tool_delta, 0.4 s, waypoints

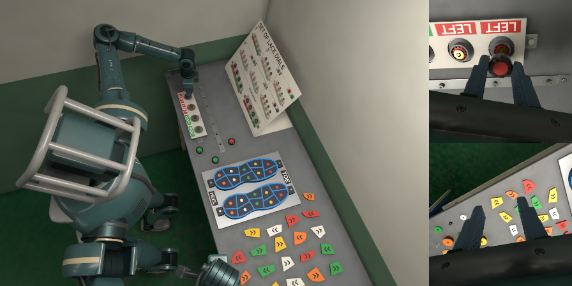R 32 845 26, 0 100 0, -4 0 100, 44. L -84 1092 827, -1 100 1, -3 -1 100, 30. Base. Camera 1156, 3 89 46, 100 -3 0

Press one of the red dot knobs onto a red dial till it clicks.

R500500500500500500500 L508500520500500500487
